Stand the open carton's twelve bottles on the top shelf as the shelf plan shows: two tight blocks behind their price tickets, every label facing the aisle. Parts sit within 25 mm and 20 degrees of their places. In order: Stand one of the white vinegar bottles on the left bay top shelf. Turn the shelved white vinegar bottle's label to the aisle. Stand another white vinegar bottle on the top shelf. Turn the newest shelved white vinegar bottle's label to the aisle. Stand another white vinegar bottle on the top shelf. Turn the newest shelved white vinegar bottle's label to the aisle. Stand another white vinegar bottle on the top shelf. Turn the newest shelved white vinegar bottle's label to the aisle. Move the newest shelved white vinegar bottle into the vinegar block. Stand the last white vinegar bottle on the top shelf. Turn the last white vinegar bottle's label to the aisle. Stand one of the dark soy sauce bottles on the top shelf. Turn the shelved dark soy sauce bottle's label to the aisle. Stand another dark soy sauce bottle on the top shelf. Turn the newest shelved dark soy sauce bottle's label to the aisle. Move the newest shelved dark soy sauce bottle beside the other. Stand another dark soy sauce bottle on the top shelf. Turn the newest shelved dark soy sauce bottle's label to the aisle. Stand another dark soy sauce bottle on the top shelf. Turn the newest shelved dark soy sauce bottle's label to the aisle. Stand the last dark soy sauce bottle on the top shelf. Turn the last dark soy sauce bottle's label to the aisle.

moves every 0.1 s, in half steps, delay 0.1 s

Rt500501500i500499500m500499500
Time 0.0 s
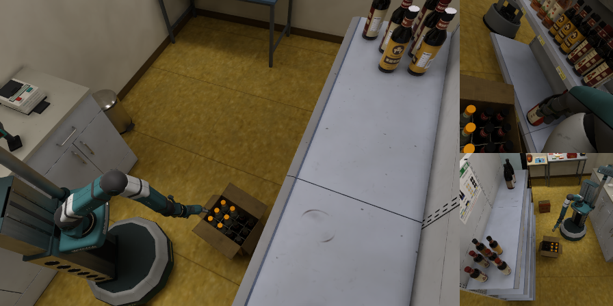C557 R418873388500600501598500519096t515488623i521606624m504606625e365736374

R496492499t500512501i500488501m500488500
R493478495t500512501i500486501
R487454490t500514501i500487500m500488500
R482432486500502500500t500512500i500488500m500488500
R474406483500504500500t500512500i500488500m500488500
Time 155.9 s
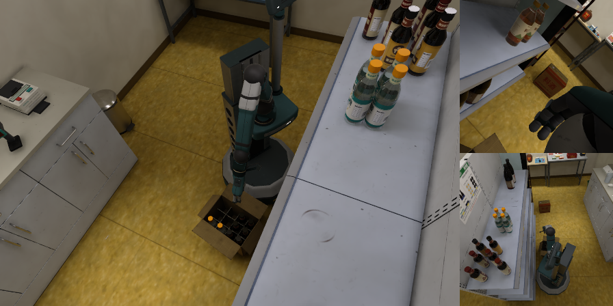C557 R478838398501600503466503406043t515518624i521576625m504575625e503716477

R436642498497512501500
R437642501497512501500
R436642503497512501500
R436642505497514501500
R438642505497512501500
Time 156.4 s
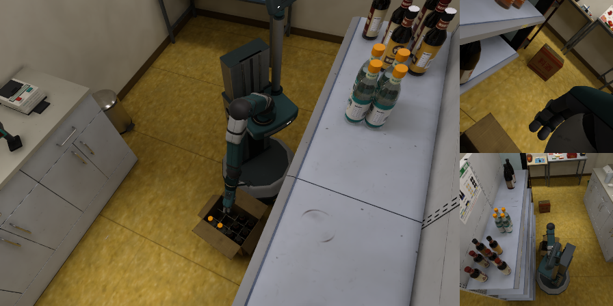C557 R461878398501600502454502411043t515518624i521576625m504575625e482745448

R437642507499512502500
R436642509499512502500
R435642511497512501500
R439640512497512503500
R448636512497510501500
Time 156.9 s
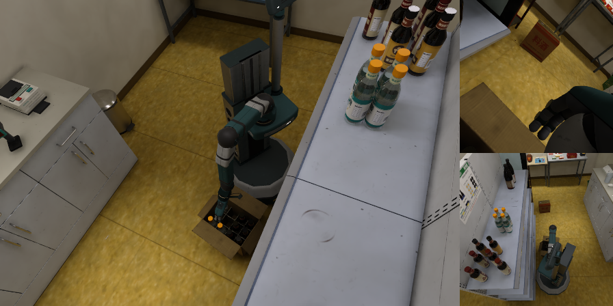C557 R447911399501600502445502416043t515518624i521576625m504575625e470772440

R460630510497508501500
R474620505
R488606504499502502500
R495578502
R497552501
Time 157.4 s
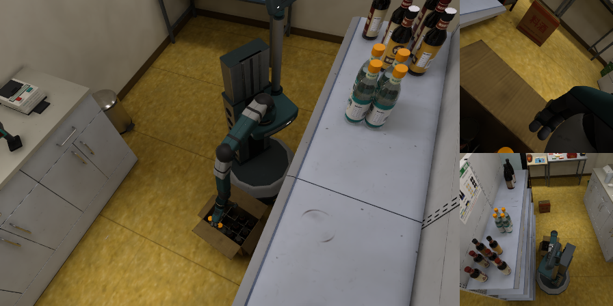C557 R439946402500600501440501420043t515518624i521576625m504575625e465809442

R498526499
hold
hold
hold
R500502500491510496500
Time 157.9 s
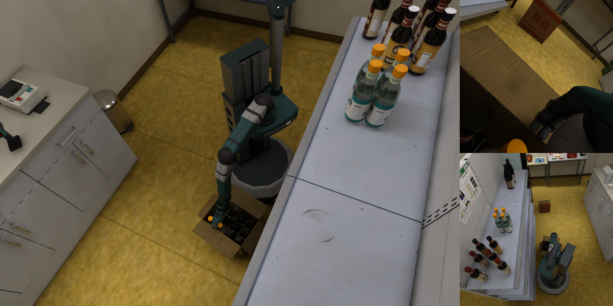C557 R438951401500600501440500420043t515518624i521576625m504575625e465812443

R499506502483522493500
R498508506474530490500
R498508506468536487500
R499512508465538484500
R498512506465538484500
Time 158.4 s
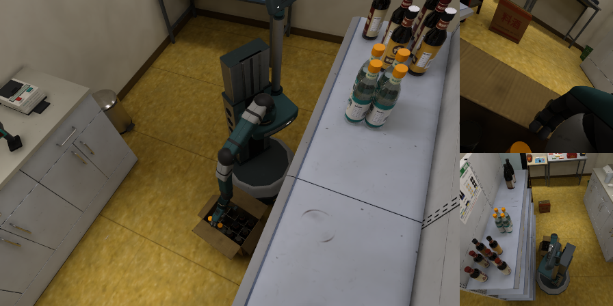C557 R439952402506598480422492437043t515518624i521576625m504575625e465816444

R499512508464536483500
R499512508465532486500
R500518506472524489500
R499522504481516493500
R499524502
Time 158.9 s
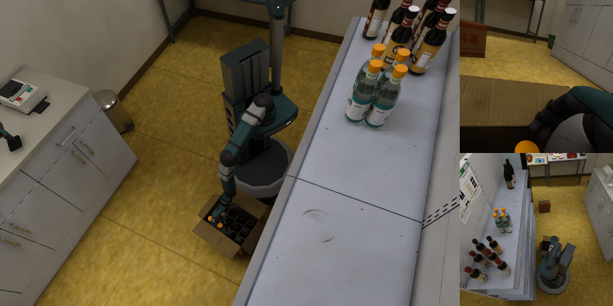C557 R438956402508586450407489465043t515518624i521576625m504575625e466828449

R499524502498502499500
R500522500
R500518500
hold
hold
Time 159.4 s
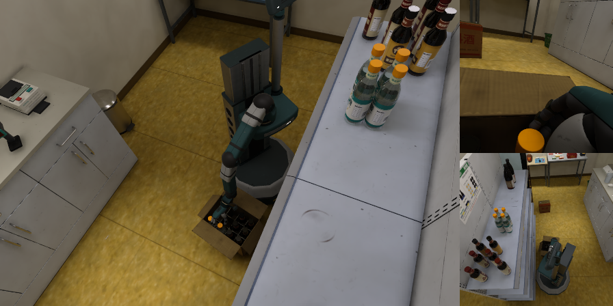C557 R439961402508586449407489466043t515518624i521576625m504575625e468834451

hold
hold
Rt500512500i500489500m500489500
R498500499
Rt500511500i500495500m500489500
Rt500499500i500501500m500501500
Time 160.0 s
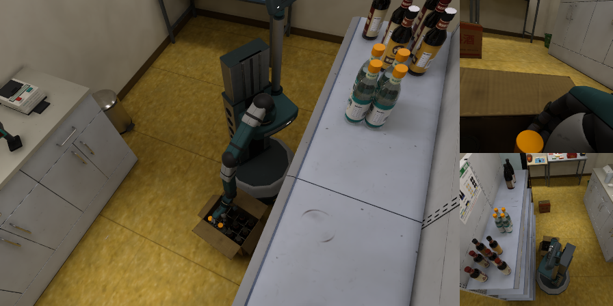C557 R438961402508586449407489466028t515525625i521570626m504566626e468834451

Rt501510498i500491498m500498499
Rt502521493i499483495m501494497
Rt502521493i499483495m501492497
Rt502522493i499482495m500492497
Rt502522493
R499500497t502523493i499481495m500492498
R497500497t502524492i499481494
R497500497
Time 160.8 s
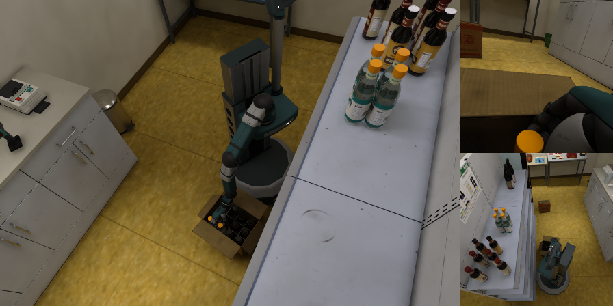C557 R438961401508586449407489466025t515527624i521568626m503566625e468834451

R496500499m501492497
Rt503525492
R498492499
R500478500
R498452499t503527491i499481494
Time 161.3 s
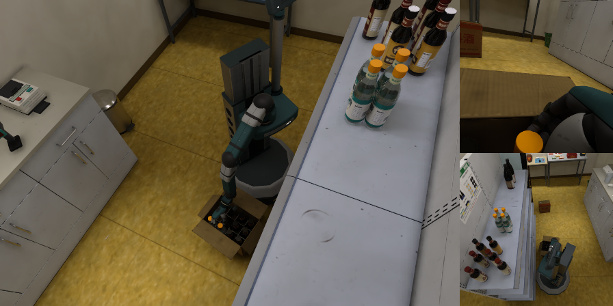C557 R438960402508586450407489466025t514526624i521568626m504565625e467832450

R498422499t504530489i499479493m501491497
R498398499t504531488i500478492m501491496
R498386499i500478492
R499382497t505531488
R501382498
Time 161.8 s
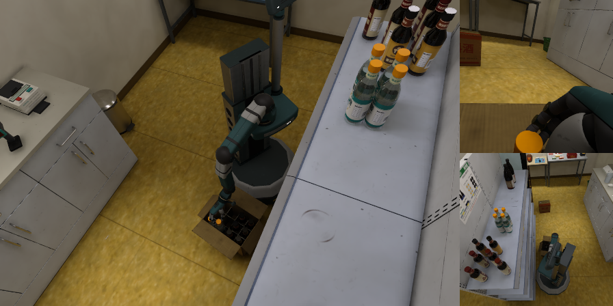C557 R437936402508586449406489466025t514527624i522568626m504565625e462807444

R501384498
R501382496
R501382496
R501382498
R501384498
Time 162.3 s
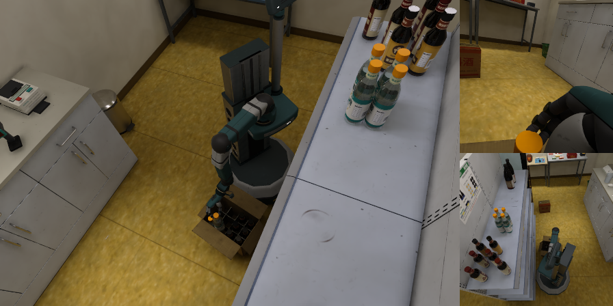C557 R437907402508586449406489466025t514527624i522568626m504565625e462778445

R501384498
R501380498
R501376498
R501370498
R501366498
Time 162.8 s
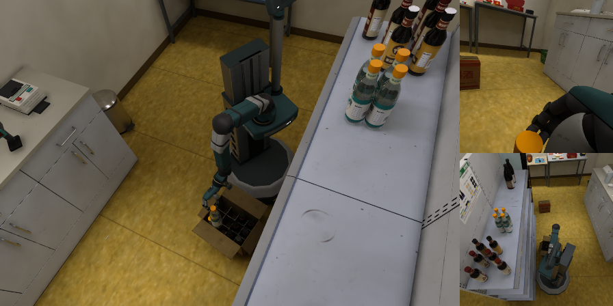C557 R437880402508586449407489466025t514527624i522567626m504565625e467755451

R501380498
R503406499
R503440499
R501470498t506531488
hold
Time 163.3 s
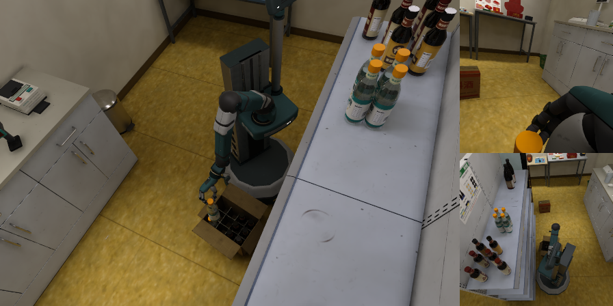C557 R438856402508586449407489466025t515527624i522567626m504565625e477733463

hold
hold
hold
hold
hold
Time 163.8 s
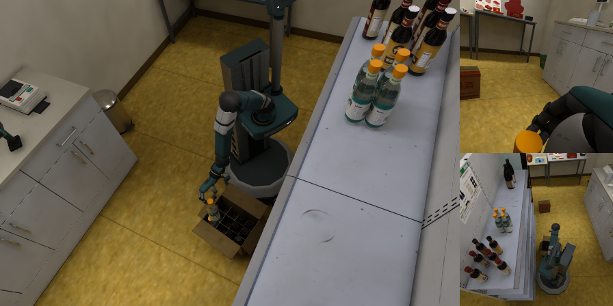C557 R437856401508586449407489466025t515526624i522567626m504565625e477733463

hold
hold
hold
hold
hold
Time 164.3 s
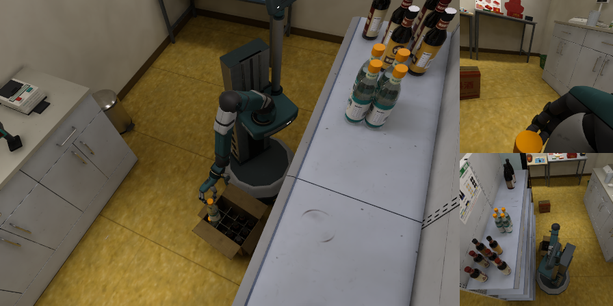C557 R437856401508586449407489466025t515526624i522567626m504565625e477733463

R501494503
R501490503
R500482500e501484503
R500474500e500476500
R500468500e500468500
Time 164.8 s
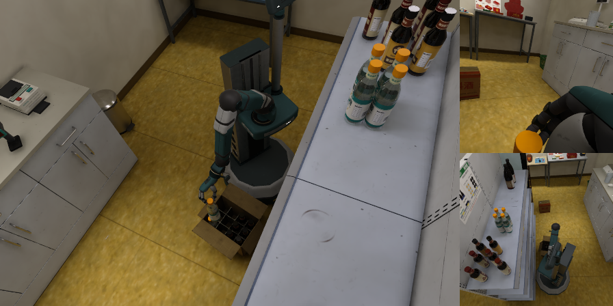C557 R437854401508586449407489466025t515526624i522567626m504565625e477732463

R501464503e502464501
R502456501e501458503
R502448501e505452504
R500442500e505448509
R499442502t506531488m500492497e505448509
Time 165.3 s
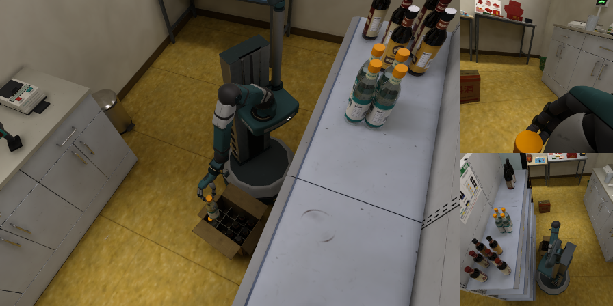C557 R438843401508586449407489466025t515526624i522567626m504565625e478720464

R499448502e504450506
R502454501e501456503
R502454501e502456501
R502452501e502454501
R499452502e501454503
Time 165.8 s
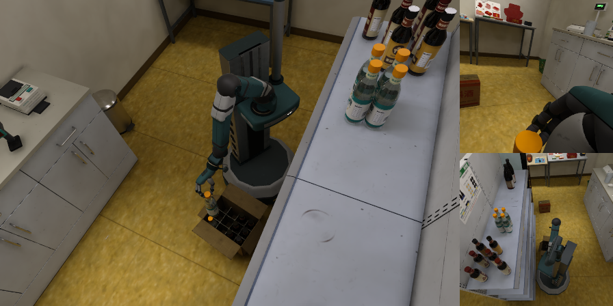C557 R438831401508586449407489466024t516526624i522567626m504565625e478708464

R500456500e502456501
R502454501e501456503
R502454501e501456503
R501454503e501456503
R499452502e503454503
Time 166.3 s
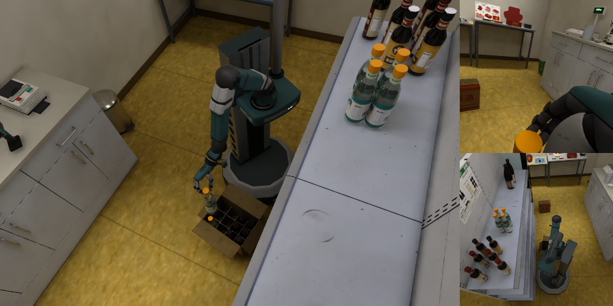C557 R438821401508586449407489466024t516526624i522567626m504565625e478699464

R500452500e503454503
R502452501e501456503
R502456501e502456501
R502454501e502456501
R501454503e502456501
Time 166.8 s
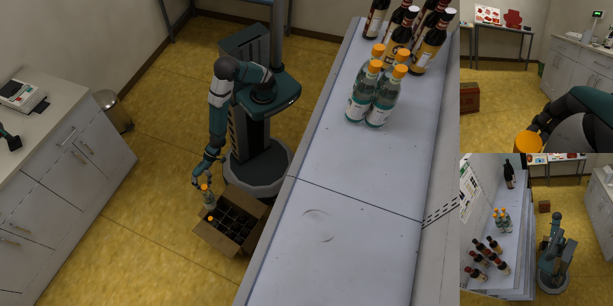C557 R437810401508586449407489466024t516526624i522567626m504565625e478688464

R501450503e503454503
R500452500e501454503
R500450500e503454503
R502454501e501456503
R501454503e501456503
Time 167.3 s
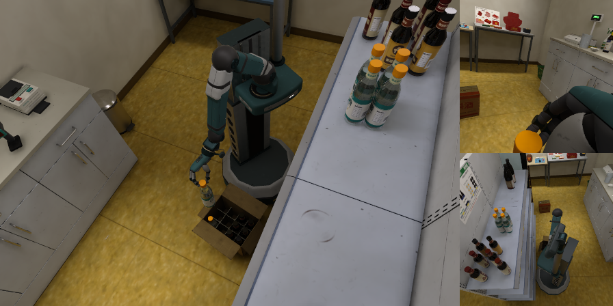C557 R437797401508586449407489466024t516526624i522567626m504565625e478674464

R501454503e501456503
R500454500t504532488e501456503
R500454500e501456503
R502456501e500458500
R501452503e501454503
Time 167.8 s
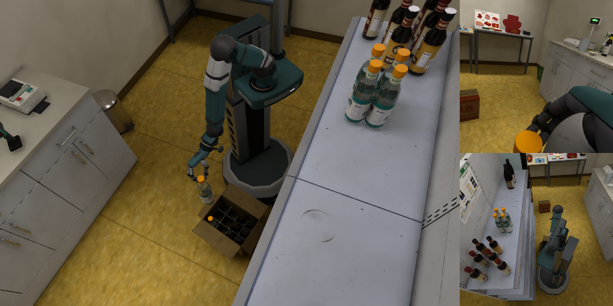C557 R437787401508586449407489466024t516526624i522567626m504565625e478664464

R501452503e501454503
R502452501e501454503
R502454501e502456501
R500452500e503454503
R499454502e501456503
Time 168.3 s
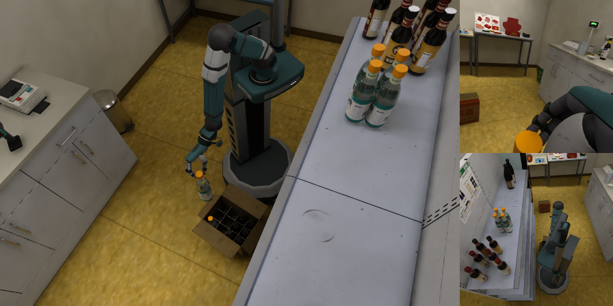C557 R437775401508586449407489466024t516526624i522567626m504565625e478652464

R501454503e501456503
R502454501e501456503
R502456501e502458501
R502462501e499462497
R501468503e495468496
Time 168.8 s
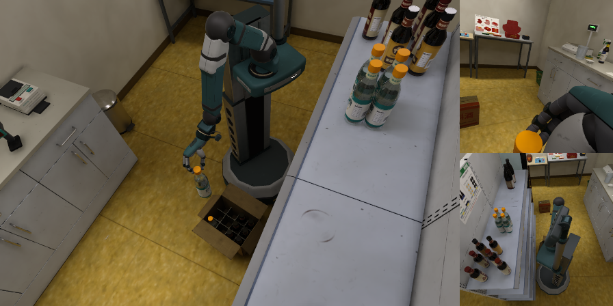C557 R438765401508586449407489466024t516526624i522567626m504565625e478642463

R499476502e497482497
R499484502e500490500
hold
R502492501
hold
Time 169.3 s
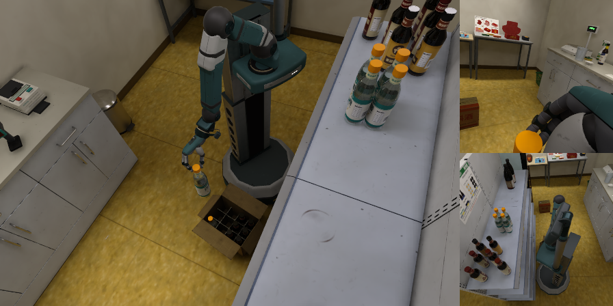C557 R437763401508586449407489466024t516526624i522567626m504565625e477639463

hold
hold
hold
R506486500
R512476496500498500500
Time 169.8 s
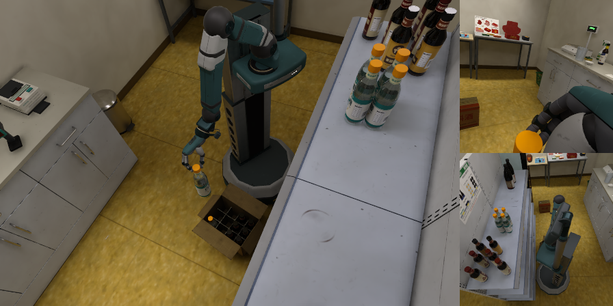C557 R438762401508586449407489466024t516526624i522567626m504565625e477639463

R518462492500496500500
R527448487500494500500
R535434484498492499500
R542422480500490500500
R552406478500488500500
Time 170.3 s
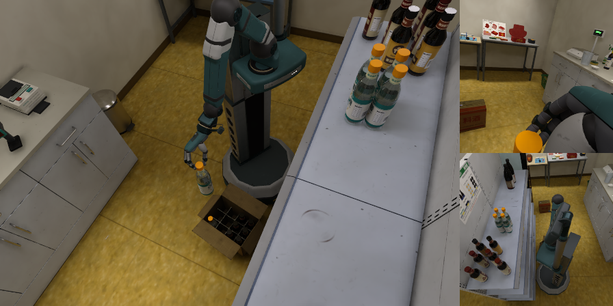C557 R445749397511586450409489461024t515526624i522567626m504565625e487630470

R559394476500486500500
R568384475500484500500
R572378475500484500500
R574374476499484497500
R574374476499484497500
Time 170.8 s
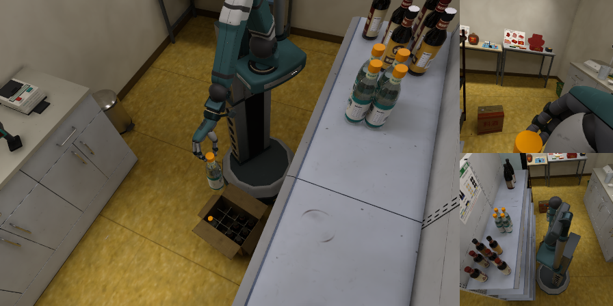C557 R462720391518586452415489449024t516526624i522567626m504565625e504618489

R575374478500484500500
R575374480500482500500
R576374483501484498500
R577372485501484498500
R578372488498484499500
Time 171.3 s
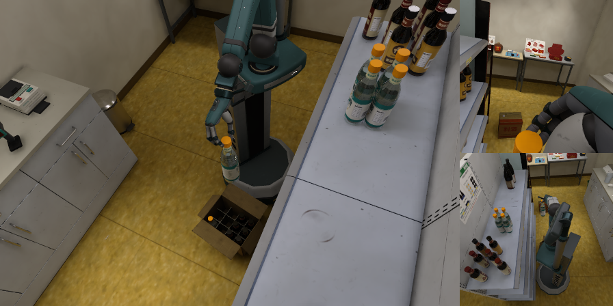C557 R480689387525586456423490437024t516526624i522567626m504565625e514614507

R577372490498482499500
R578376492500482500500t504532488i498477492m501493498
R582382494501482498500
R590394497501480498500
R597406500501478498500
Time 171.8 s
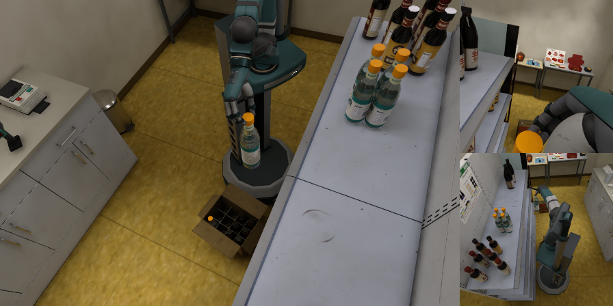C557 R501659385532586461434491425025t515527624i520568626m504565625e517615516

R605420505498476499500
R613434508498474499500
R617450514499474497500
R620464518501474498500
R619480520501472498500
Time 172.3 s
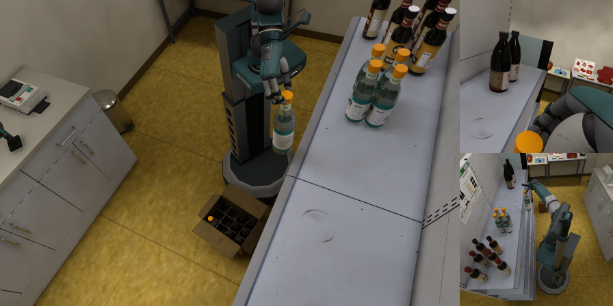C557 R528645388540586469452491413025t515527624i520568626m504565625e515615519

R617490521498472499500
R608496521499474497500
R597498521501478498500
R584500516501480498500
R570500513499484497500
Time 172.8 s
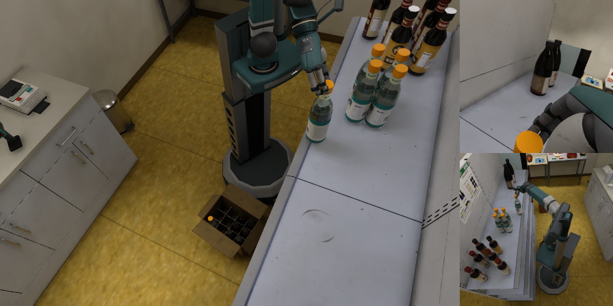C557 R553645393545587478471491405025t515527624i520568626m504565625e513615518

R553500506499488497500
R540498503498492499500
R527498502500494500500
R518498503500496500500
R509496504
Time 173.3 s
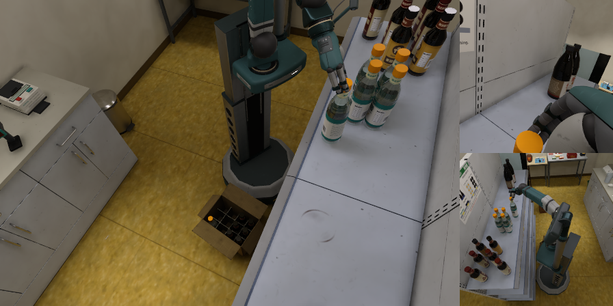C557 R563646394547586482478491403025t515527624i520568626m504565625e513615516

hold
hold
hold
R501496503501500498500
hold
hold
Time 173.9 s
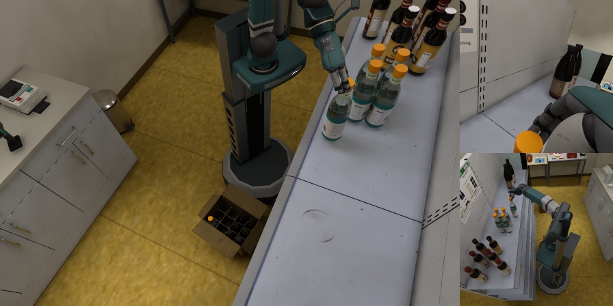C557 R563646394547586482479491403025t515527624i520568626m504565625e513615516

R502496501
R504498501
R506500502500498500500
R509502504
R511504504500496500500
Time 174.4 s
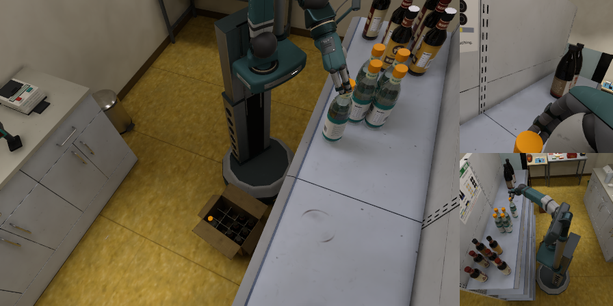C557 R564646394547586482479491403025t515527624i520568626m504565625e513615515

R509506504
R507506503500498500500
R506506502
R503506503
R501506503
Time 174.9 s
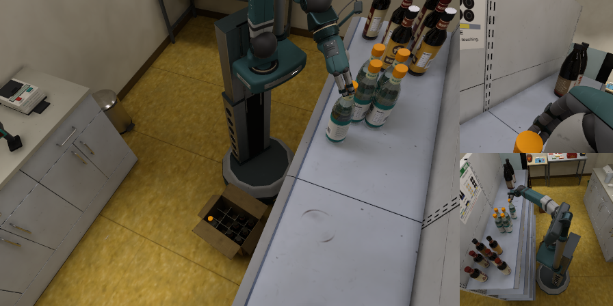C557 R567650394548586483481492402025t515527624i520568626m504565625e513614515

R499502502
R499502502t503531488i501477492m500492497
hold
hold
hold
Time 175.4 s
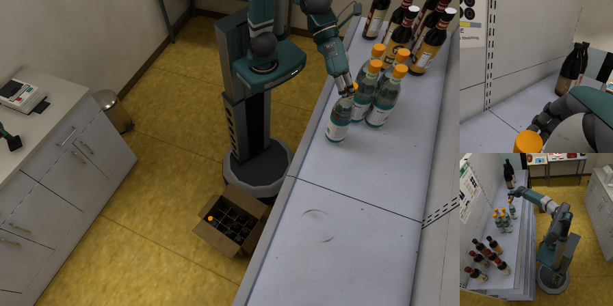C557 R567650395548586483481491402024t515527624i522568626m504565625e513614515

R498496499
hold
hold
hold
R497496501
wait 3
